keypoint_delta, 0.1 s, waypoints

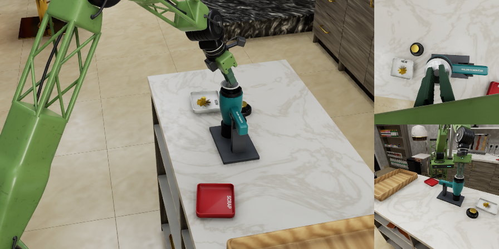R 121 844 1443, 37 91 20, 48 0 -88, 12. Base. Camera 1057, -2 57 82, 100 3 0

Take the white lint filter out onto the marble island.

R420500490502500496498500504 B500500500
